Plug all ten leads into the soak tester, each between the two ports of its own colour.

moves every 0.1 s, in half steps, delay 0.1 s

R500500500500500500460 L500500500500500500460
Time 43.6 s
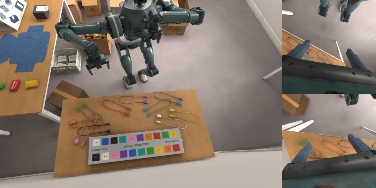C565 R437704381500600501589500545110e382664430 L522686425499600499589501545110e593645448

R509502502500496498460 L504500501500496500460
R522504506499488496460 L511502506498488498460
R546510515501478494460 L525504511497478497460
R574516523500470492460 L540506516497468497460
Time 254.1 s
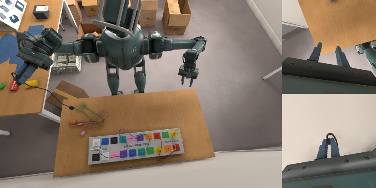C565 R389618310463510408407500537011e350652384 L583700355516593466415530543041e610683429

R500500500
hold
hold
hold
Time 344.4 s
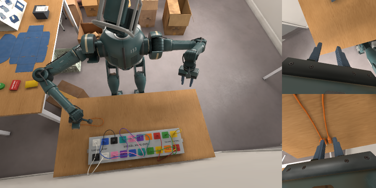C565 R393753300463593496511500401024e362680354 L583699354517593466415531543042e610685428

R496536499497498531500
R492528500495500526500
R487518499496500519500
R479508496498500511500
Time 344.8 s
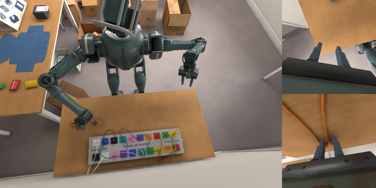C565 R392760300446584493512500401024e369684347 L583700354517593466415531543042e610685428

R471502496
R469504497 L500500500
R473506498
R484506499500500500476
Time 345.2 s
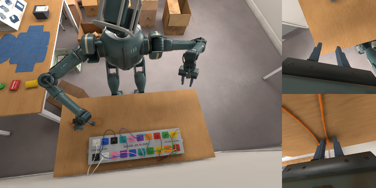C565 R387761299442581493512499401024e368684348 L583700355517593466415531543042e610685428

hold
R494506499
hold
hold
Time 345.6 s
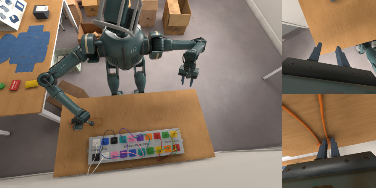C565 R385761299442581493512500401011e367684349 L583700355517593466415531543042e610685428

R498506498500498500500
hold
hold
R500488498497502495500e493488506
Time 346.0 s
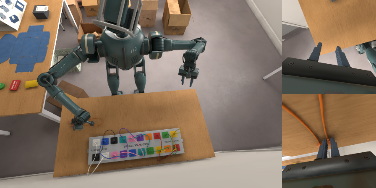C565 R385761299442581493512500401011e367684349 L583700355517593466415531543042e610685428

R504468499492504490500e481478516
R528442508486506483500e476472522
R555430519485508479500
R580444528485508477500
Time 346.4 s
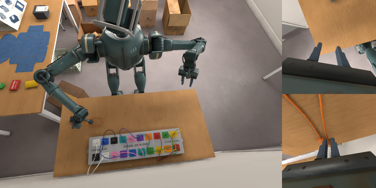C565 R389752300449585488509491401011e364680352 L583700354517593466415531543042e610685428

R593468531485508477500
R599484534485510477500
R604492535486510474500
R603496533486508474500
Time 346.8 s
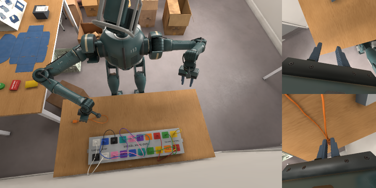C565 R409745307464591481499479402011e364678352 L583699354517593466415531543042e610685428

R601496533486510474500
R604498535486510474500e534502470
R604498535488510474500e536506470
R603496533488510474500e542514468
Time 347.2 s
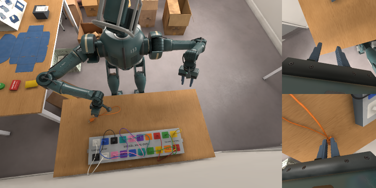C565 R429745314478594474489471405011e370680347 L583699354517593466415531543042e610685428

R603496533488510474500e550518467
R604496535488510474500e554518466
R602496535490510473500e556518467
R601496533490508472500e561520470
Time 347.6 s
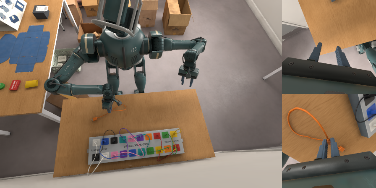C565 R454743323496594466474466410011e381683339 L583700355517593466415531543042e610684428

R602496535490508472500
R602496535492510473500
R603496533492510473500
R604496529492510471500
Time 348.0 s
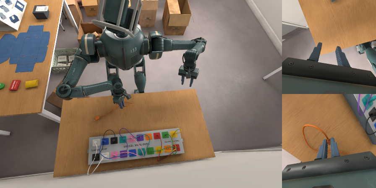C565 R477742330512591460461467414011e396688333 L583699355517593466415531543042e610685428

R605494522492508471500
R606490510494508471500
R605490496494508471500
R598488473494508473500
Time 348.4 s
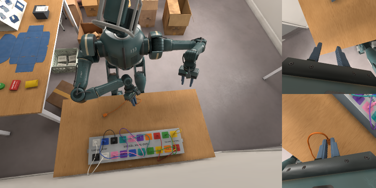C565 R500741334528584454448472419011e413695330 L583699354517593466415531543042e610685428

R587484448494508471500
R566484424494506471500
R547484406494506471500e488504501
R531484395496506470500
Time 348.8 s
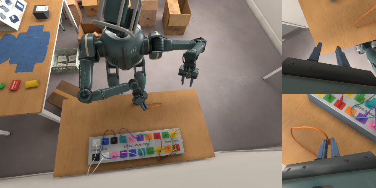C565 R517738321542575448439481423011e422699331 L583700355517593466415531543042e610685428

R521484391496506470500
R517486390496506470500
R514492395496506472500
R509508410497504476500
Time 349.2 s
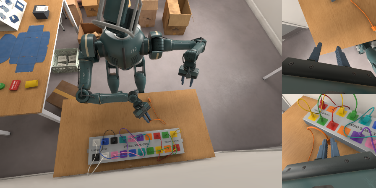C565 R523735299554563444432494427011e419701332 L583700354517593466415531543042e610685428

R505526429496502482500e499520506
R503530456
R500526482
R497514495
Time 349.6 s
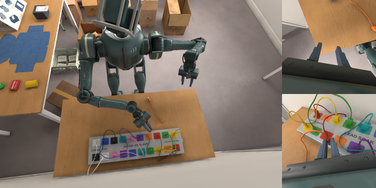C565 R525740287560556443431500428011e419705333 L583700354517593466415531543042e610685428

R497504497
hold
hold
hold
R494510489507500505500
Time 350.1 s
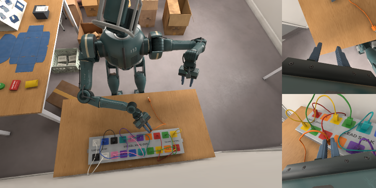C565 R525741286560556443431500428011e419706333 L583700354517593466415531543042e610685428

R489518478512498510500
R488512472510498508500
R486506472
R483506469
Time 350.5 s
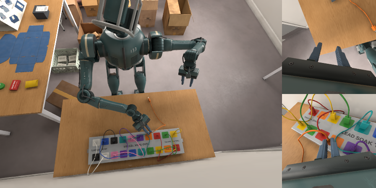C565 R523742282558562447431501427011e420702332 L583699355517593466415531543042e610685428

R481506469
R481506469
R483506469
R483506467
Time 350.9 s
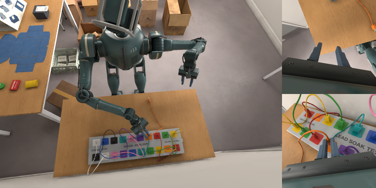C565 R521742277558562447432501427011e419701332 L583699355517593466415531543042e610685428

R483506471
R491502486
R502500500
R514498515
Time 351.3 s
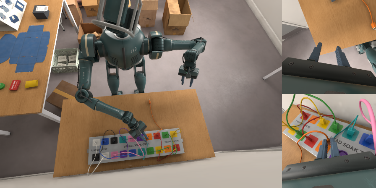C565 R518742272558562447431502427011e418700332 L583700355517593466415531543042e610685428

R522498528
R526498533e511502502
R524500534e512498499
R517500523e508500500
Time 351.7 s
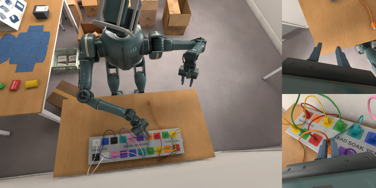C565 R522742276557562446431501428011e420701332 L583699354517593466415531543042e610685428

R508500510
hold
hold
hold
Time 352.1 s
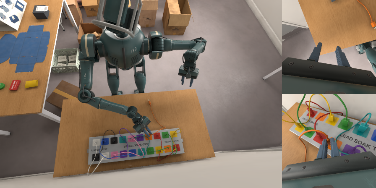C565 R524742280557562447431501427011e421701332 L583700354517593466415531543042e610685428

R494500493
R489500488
R491498488
R494500493
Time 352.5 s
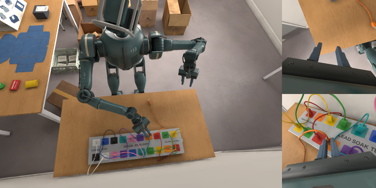C565 R523742278557562447431501427011e421701332 L583700354517593466415531543042e610685428

R497502497
R500506498
R500510500
R500514502
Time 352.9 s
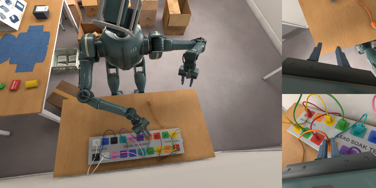C565 R522743278557562447431501427011e420701332 L583700355517593466415531543042e610685428

R500522500
R500530500
R500526500
hold
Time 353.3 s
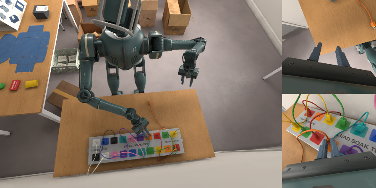C565 R522744278558561446431500427011e420703332 L583699355517593466415531543042e610685428

hold
hold
R500538498
R500550498
R500556498
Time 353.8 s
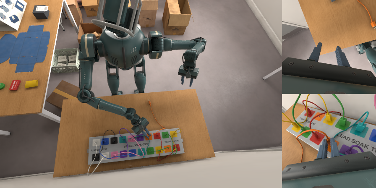C565 R522745278558560446431500427011e420703333 L583699355517593466415531543042e610685428

R500554498
R500552498
R500548498
R500532498
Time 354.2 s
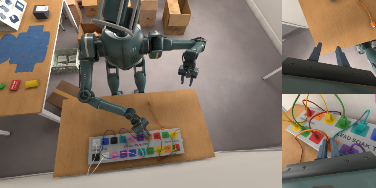C565 R522746278559558445432500427011e420705333 L582699355517593466415531543042e610685428

R500514498
R500506498
R500502498
hold
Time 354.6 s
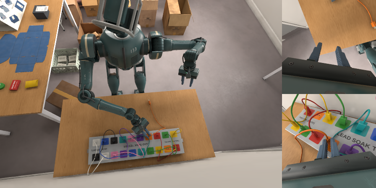C565 R522746278558561446432501427011e420704333 L583700355517593466415531543042e610685428

hold
R500524498
R500546498e511516506
R500556498e511516506
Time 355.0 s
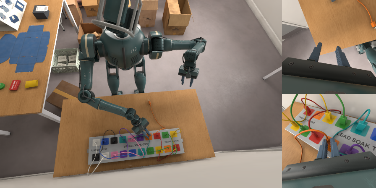C565 R522746278558561446432501427011e420704333 L583699355517593466415531543042e610685428

R500564498
hold
R498556498
R498522498
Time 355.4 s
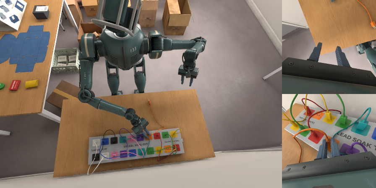C565 R522748278560558444432500427012e420706334 L582699355517593466415531543042e610685428

R498500498
R498490500
R498486500
hold
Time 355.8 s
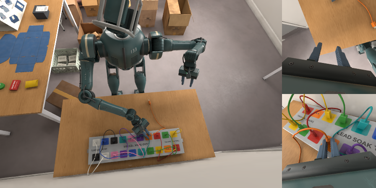C565 R523748278557562446431501427011e421704333 L583700354517593467415531543042e610685428

hold
R498484500
hold
R498484500500500500514 L498500502500500502490
L495504503503494505500
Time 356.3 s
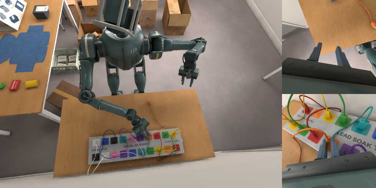C565 R523748278557563447431501427011e421704333 L583700354517593467415531543042e610685428

R497488503 L489508504508488509500
R490494508 L479516507513480512500
R481482516500502500517 L472522510517474515500
R464460532500502502500 L466526513520472516500
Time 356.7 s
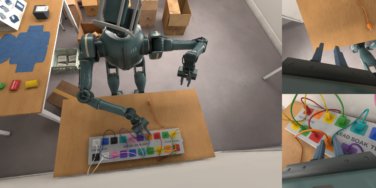C565 R521745279557563447431501427029e420703332 L579702356513596475409521535032e611682426

R447446546503502505500 L464526512520472516500
R434442553504502509500e434458496 L464526512520470516500
R425446551505504513500 L466526513519470514500
R414456547507504515500 L466526513521472512500
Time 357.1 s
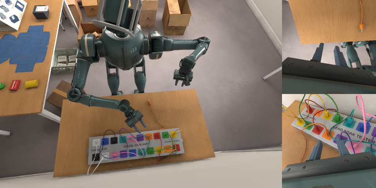C565 R509733289553566447430499429042e408697332 L572708358504600492401506516032e611677421

R407466543509504514500 L464526512523472509500
R402472538507504515500 L464526512523470509500
R399474536507504515500e422462525 L464526512523470509500
R399476536507504515500e423462531 L466526513524472507500
